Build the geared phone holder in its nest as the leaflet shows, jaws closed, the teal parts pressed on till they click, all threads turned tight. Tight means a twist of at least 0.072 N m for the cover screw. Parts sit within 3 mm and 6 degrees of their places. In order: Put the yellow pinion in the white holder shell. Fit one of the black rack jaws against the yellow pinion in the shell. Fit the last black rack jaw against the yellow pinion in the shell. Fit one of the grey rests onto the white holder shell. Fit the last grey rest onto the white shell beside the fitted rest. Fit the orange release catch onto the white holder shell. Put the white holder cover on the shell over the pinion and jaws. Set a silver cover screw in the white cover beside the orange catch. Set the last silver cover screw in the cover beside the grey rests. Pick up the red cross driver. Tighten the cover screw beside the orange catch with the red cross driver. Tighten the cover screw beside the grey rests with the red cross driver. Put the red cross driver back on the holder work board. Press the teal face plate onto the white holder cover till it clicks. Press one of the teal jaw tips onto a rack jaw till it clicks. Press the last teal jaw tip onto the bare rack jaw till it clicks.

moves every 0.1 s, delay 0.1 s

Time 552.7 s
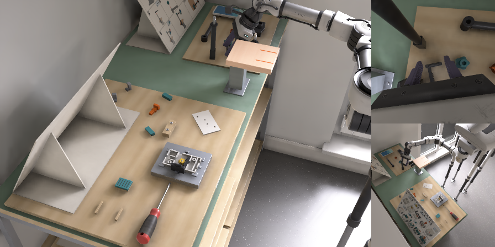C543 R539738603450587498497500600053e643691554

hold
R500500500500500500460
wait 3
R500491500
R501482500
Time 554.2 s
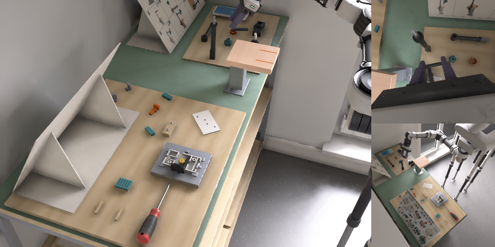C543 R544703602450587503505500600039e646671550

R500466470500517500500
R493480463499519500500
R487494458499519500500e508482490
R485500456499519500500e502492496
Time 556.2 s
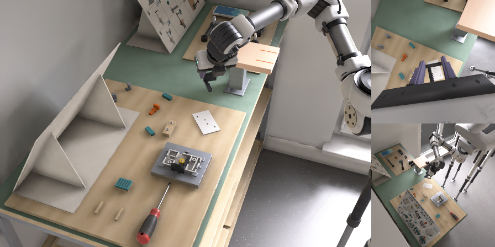C543 R516702514492587549599500517039e589650539

R481518448499520500500
R482518448499520500500
R482518447499519500500
R482518447499519500500
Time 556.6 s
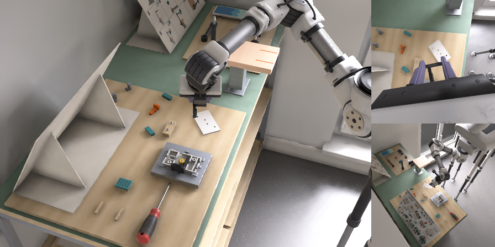C543 R510708496504587550600500493039e571651529

R483521451499518501500
R485526458500516501500
R489531470500511500500
R493534483499506500500
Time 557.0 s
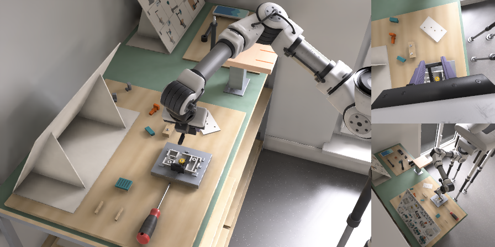C543 R503717476516587548595500469039e554656514

R497531493
R500524498
R500513500500500500500
R500505500
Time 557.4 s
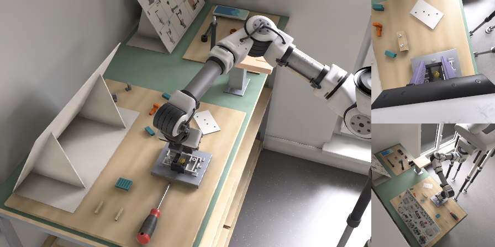C543 R501729472518587546593500464039e548663511

hold
hold
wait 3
R500499502
R500500504500499501500
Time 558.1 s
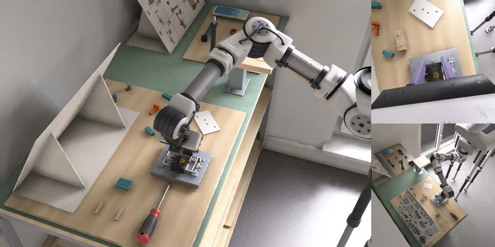C543 R501730472518587546593500464039e548663511

R500500505
R500501503
R499502501
R500503500
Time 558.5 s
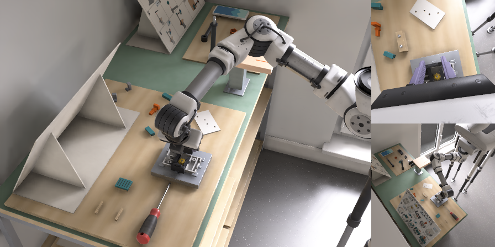C543 R501730473517587546593500464039e549663512

R500503500
R500503500
R500503500
R500503500
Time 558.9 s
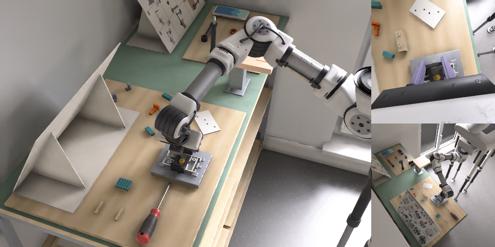C543 R501731473517587546593501464039e549663512

R500503500
R500503500
hold
R500502500
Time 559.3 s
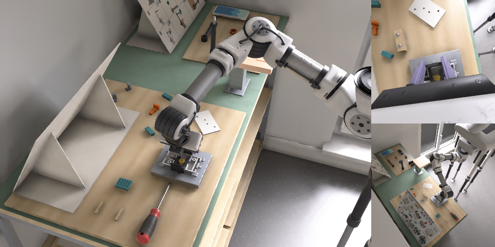C543 R501732473517587546593500464039e549664512

hold
R500500500
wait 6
R500502500
R500503500
hold
hold
R500500500
hold
hold
hold
R500501500500500500510
R500501500500500500507
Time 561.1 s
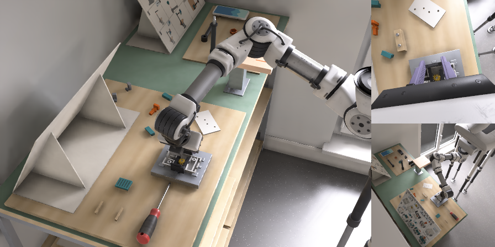C543 R501732473517587546593500464039e549663512

hold
hold
hold
hold
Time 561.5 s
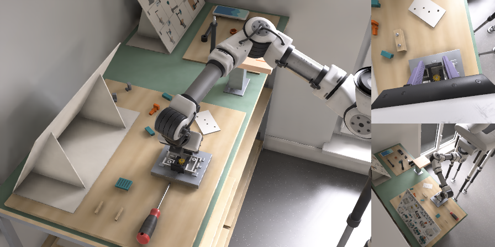C543 R501732473517587546593500464046e549664512

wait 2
R500489500
R500480500
R500482500
hold
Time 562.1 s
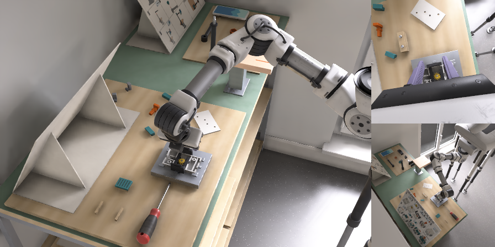C543 R501727473517587546593501464046e549662512

hold
hold
hold
R500498500
R500493500e499493499
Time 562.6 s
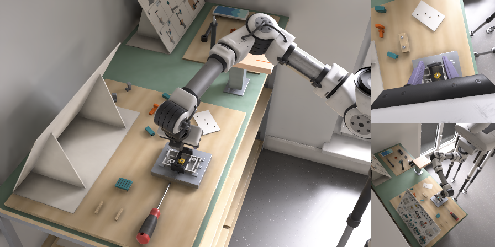C543 R501727473517587546593500464046e550661512

R500485500e499485499
R500477500e500478499
R500473500e501477499
R500476500e500479499
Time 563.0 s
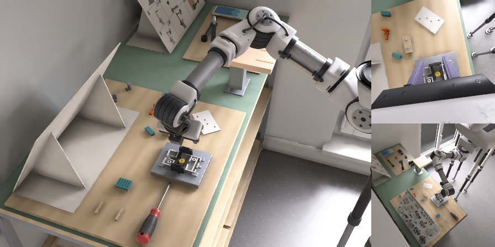C543 R501718473517587546593500464046e550653512

R500479500e499480500
R500480500e499479500
R500478500e500477499
R501479500e500479499
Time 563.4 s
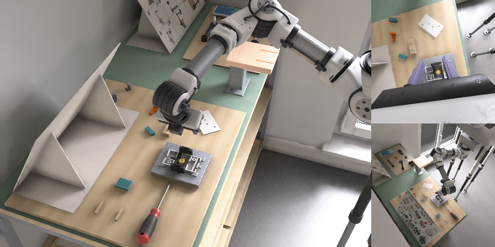C543 R501710473517587546593500464046e550644512

R500481500e499481500
R500481500e499480500
R500483500e498480500
R500489500e499487500
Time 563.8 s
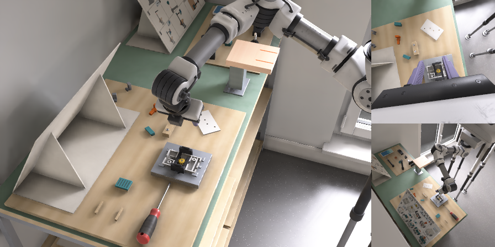C543 R501702473517587546593501464046e550636512

hold
hold
R500500500
hold
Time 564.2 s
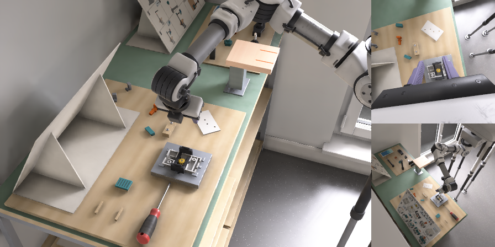C543 R501701473517587546593500464046e550635512

hold
R498501505501497500481
R495502510501493499500
R493504516502488499500
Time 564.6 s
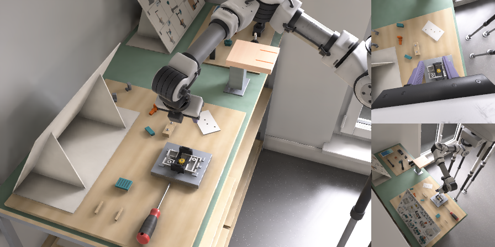C543 R500701475516586548595500468043e550635513

R490505520502485500500
R488506524503482500500
R487507525503481500500
R487507526503480500500
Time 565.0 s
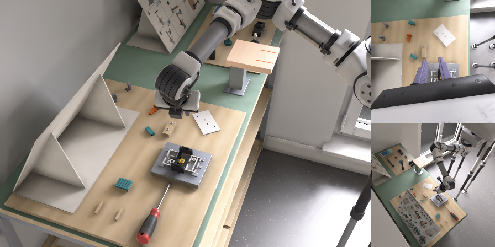C543 R496704484505585553600500491027e553635517

R487507526502480500500
R487506526502480500500
R487507525503480501500
R487507524503480501500e514508520
